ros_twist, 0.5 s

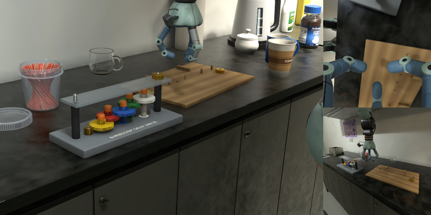R 395 151 121, 0 1 -100, 98 -18 0, 38, tips 0 -27 133, 23 13 132, -23 13 133. Base. Camera -505 1048 447, 69 -64 -34, -67 -74 3

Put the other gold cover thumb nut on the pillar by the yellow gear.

twist: {linear: {x: 0.037, y: -0.092, z: -0.014}, angular: {x: 0.00, y: -0.01, z: 0.71}}
gripper: {position: 0.038}
thumb: {thumb_x: 0.000, thumb_y: 0.000, thumb_z: 0.000}
index: {index_x: 0.000, index_y: 0.000, index_z: 0.000}
middle: {middle_x: 0.000, middle_y: 0.000, middle_z: 0.000}
cmd_vel: {linear: {x: 0.000, y: 0.000}, angular: {z: 0.000}}
